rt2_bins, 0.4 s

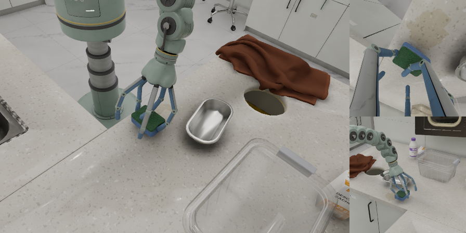R 602 249 869, 25 -25 -93, 88 46 11, 107, tips 0 -49 192, -18 6 170, 30 41 192, -47 64 192, -75 -24 192. Camera 1079 260 1429, -66 11 -75, 6 99 9

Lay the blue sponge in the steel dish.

0 128 140 138 128 128 153 127 128 128 128 128 128 128 128 128 128 128 128 128 128 128 128
